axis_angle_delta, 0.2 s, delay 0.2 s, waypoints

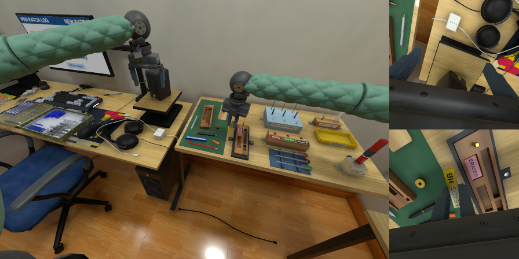R 711 -98 64, 1 0 -100, -36 -93 0, 16. L 733 286 236, 0 0 -100, 0 100 0, 110. Camera 147 12 520, 74 9 -67, 13 -99 0

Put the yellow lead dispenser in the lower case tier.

right position: -4.7 -2.1 -0.3; rotation: -0.01 0.07 1.00 7.8; gripper: 1.4
left position: -0.1 0.1 0.0; rotation: 0.88 -0.47 0.01 0.1
